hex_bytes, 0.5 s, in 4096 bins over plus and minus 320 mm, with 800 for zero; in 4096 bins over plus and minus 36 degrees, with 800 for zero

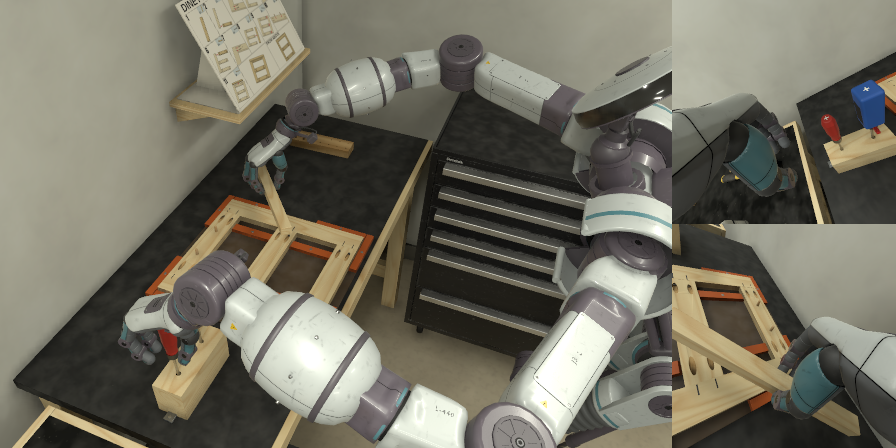R -167 1048 1335, 2 100 -1, -94 1 -33, 24, tips 21 32 153, 29 77 154, 5 77 155. L -262 838 605, -1 100 0, 97 1 -24, 36, tips 21 -30 153, 30 -86 154, 6 -86 155. Base. Camera 1154, 2 66 75, 100 -3 0

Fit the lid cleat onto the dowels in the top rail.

969B047E17E07F0DF3EC18008008008008008008008008008028017FE800800800B18800800800800800800800800800800800800
